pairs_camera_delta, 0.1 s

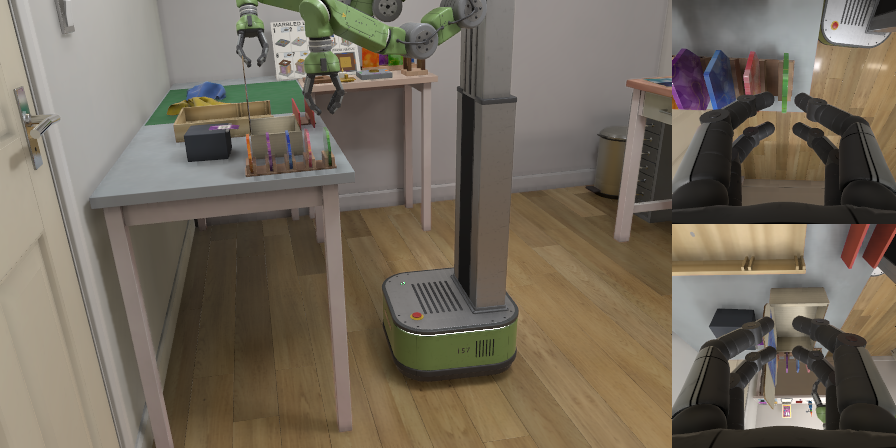R -274 -544 1957, 12 99 -3, 99 -11 13, 18, tips 18 -17 147, 18 17 147, -18 17 147, -18 -17 147. L -32 -313 1583, 6 93 38, 99 -11 13, 20, tips 18 18 146, 18 -18 147, -18 -18 147, -18 18 147. Base. Camera 1357, -6 -92 -38

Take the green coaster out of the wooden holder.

R: position x=+2 y=-1 z=-1 rotation rx=+0.0 ry=+0.5 rz=+0.1 grip=-1 thumb thumb_x=+0 thumb_y=+0 thumb_z=+0 index index_x=+0 index_y=+0 index_z=+0 middle middle_x=+0 middle_y=-1 middle_z=-1 ring ring_x=+0 ring_y=+0 ring_z=+0 | L: position x=+2 y=+26 z=+10 rotation rx=+0.0 ry=+0.3 rz=+0.2 grip=+1 index index_x=+0 index_y=+0 index_z=+0 middle middle_x=+0 middle_y=+0 middle_z=+0 ring ring_x=+0 ring_y=+0 ring_z=+0 | base forward=+0 left=+0 turn_left=+0.0
